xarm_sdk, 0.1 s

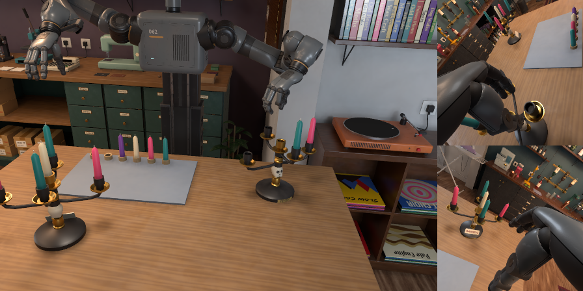R 522 -299 1254, 15 13 -98, 99 -8 14, 96, tips 17 -13 122, 29 106 123, 6 107 125, -18 107 121. L 430 440 1158, -4 -4 -100, -69 73 0, 42, tips 17 -17 123, 26 -76 125, 6 -76 124, -13 -40 66. Camera 1568 351 1557, -89 -8 -44, -11 99 3
right.set_servo_cartesian([522.3, -298.9, 1254.1, 171.8, -8.0, 86.7])
right.set_gripper_position(850)
right.move_thumb(16.9, -12.7, 121.9)
right.move_index(29.1, 106.0, 123.5)
right.move_middle(5.6, 107.0, 124.6)
right.move_ring(-18.0, 106.8, 121.1)
left.set_servo_cartesian([430.5, 439.6, 1157.5, -179.7, -3.4, -136.7])
left.set_gripper_position(376)
left.move_thumb(17.2, -17.3, 123.1)
left.move_index(26.2, -76.2, 124.6)
left.move_middle(5.6, -76.3, 124.5)
left.move_ring(-13.1, -40.3, 66.4)

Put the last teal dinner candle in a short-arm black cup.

right.set_servo_cartesian([522.3, -299.1, 1254.2, 171.8, -8.0, 86.7])
left.set_servo_cartesian([426.0, 386.7, 1144.4, -179.6, -4.5, -137.2])
left.set_gripper_position(380)
left.move_thumb(17.3, -17.2, 123.1)
left.move_index(26.0, -76.7, 124.5)
left.move_middle(5.6, -76.4, 124.4)
left.move_ring(-13.3, -40.2, 65.8)
